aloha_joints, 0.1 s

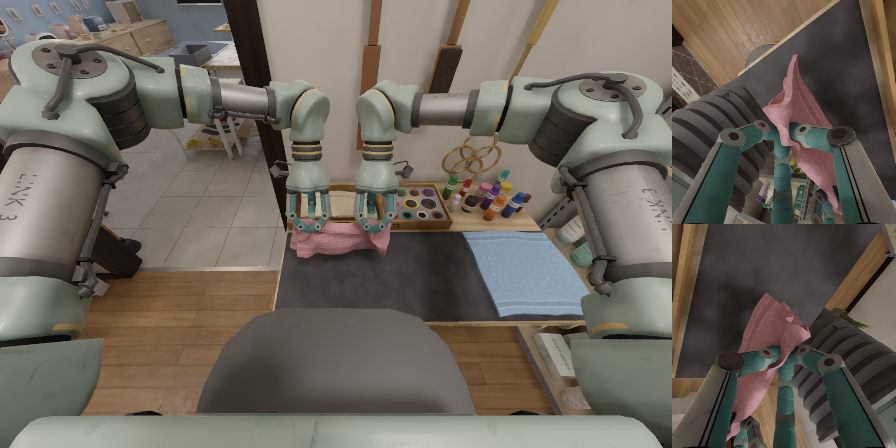R joints 104 21 -106 88 -90 111 26, 436 -83 152, -42 0 -91, -91 -1 42, 2, tips 0 -12 145, 6 5 144, -5 5 144. L joints 109 15 -114 86 -80 102 28, 435 57 152, -41 0 -91, 91 0 -41, 3, tips 0 11 143, 7 -6 143, -5 -6 142. Torso joints 267. Base. Head 0 49. Camera 105 0 540, 66 0 -75, 0 -100 0
[1.907, 0.268, -1.991, 1.508, -1.390, 1.786, 0.494, 0.02, 0.000, 0.011, 0.143, 0.007, -0.006, 0.143, -0.005, -0.006, 0.142, 1.822, 0.358, -1.852, 1.537, -1.575, 1.934, 0.459, 0.01, 0.000, -0.012, 0.145, 0.006, 0.005, 0.144, -0.005, 0.005, 0.144, 0.267, 0.000, 0.000, 0.000, 0.000, 0.849]

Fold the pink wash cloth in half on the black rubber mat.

[1.895, 0.305, -1.963, 1.641, -1.366, 1.745, 0.603, 0.13, 0.000, -0.009, 0.130, -0.017, 0.010, 0.121, 0.018, 0.010, 0.122, 1.796, 0.400, -1.819, 1.672, -1.549, 1.901, 0.580, 0.21, 0.000, 0.015, 0.128, -0.024, -0.014, 0.117, 0.022, -0.013, 0.118, 0.267, 0.000, 0.000, 0.000, -0.001, 0.849]
